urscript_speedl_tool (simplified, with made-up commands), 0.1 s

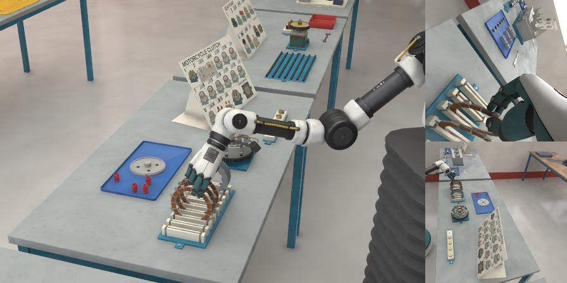R -32 920 1437, -36 93 11, -29 0 -96, 7, tips 15 35 124, 24 58 126, 7 58 126, -10 40 66, -22 40 59. Base. Camera 1054, 0 47 88, 100 -1 0

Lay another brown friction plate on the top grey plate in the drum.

speedl(in_tool([0.000, 0.000, 0.000, 0.00, 0.00, 0.00]), a=5)
rq_move(255)
set_thumb([0.000, 0.013, 0.000])
set_index([0.000, 0.000, 0.000])
set_middle([0.000, -0.014, 0.000])
set_ring([0.000, 0.000, 0.000])
set_little([0.000, 0.000, 0.000])
set_base([0.000, 0.000, 0.00])
